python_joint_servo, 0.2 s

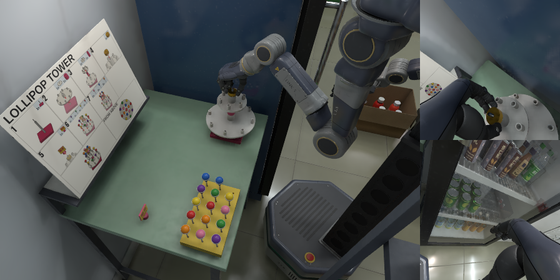R joints -12 -54 1 110 -17 -21 26, 201 -199 810, 0 0 -100, 100 0 0, 96, tips 15 -12 123, 21 106 124, 4 106 125, -13 107 122, -28 104 102. L joints -3 0 9 121 -6 -84 9, 420 252 991, 0 0 -100, -96 -29 0, 23, tips 16 -25 125, 25 -64 125, 7 -63 125, -10 -43 56, -22 -42 51. Torso joints 707. Base. Camera -102 799 1652, 48 -41 -78, -66 -75 -1
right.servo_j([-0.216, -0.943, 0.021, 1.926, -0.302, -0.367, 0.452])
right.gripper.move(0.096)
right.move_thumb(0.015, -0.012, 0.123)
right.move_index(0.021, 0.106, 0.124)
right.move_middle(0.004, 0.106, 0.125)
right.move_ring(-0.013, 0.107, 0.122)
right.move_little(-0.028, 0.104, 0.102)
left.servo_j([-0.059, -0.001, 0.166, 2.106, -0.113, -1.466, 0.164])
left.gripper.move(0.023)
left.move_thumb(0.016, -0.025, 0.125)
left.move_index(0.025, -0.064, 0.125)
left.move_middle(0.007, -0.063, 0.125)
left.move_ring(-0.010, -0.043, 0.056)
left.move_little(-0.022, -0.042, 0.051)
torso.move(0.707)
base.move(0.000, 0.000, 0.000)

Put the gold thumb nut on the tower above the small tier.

right.servo_j([-0.216, -0.942, 0.020, 1.927, -0.303, -0.368, 0.452])
left.servo_j([0.046, 0.042, 0.262, 2.064, 0.239, -1.511, -0.355])
left.gripper.move(0.008)
left.move_thumb(0.016, -0.045, 0.120)
left.move_index(0.023, -0.054, 0.123)
left.move_middle(0.006, -0.056, 0.122)
left.move_little(-0.021, -0.041, 0.052)
